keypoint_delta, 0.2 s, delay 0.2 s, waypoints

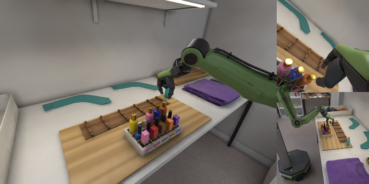R 127 255 498, 11 99 9, -54 -2 84, 18, tips 15 24 125, 15 69 125, 6 44 73, -10 41 66. Base. Camera 418, 2 45 89, 100 -3 0

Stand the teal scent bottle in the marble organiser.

R509482541505498494509498506t500500500i500500500m500500502r500500499 B500500500
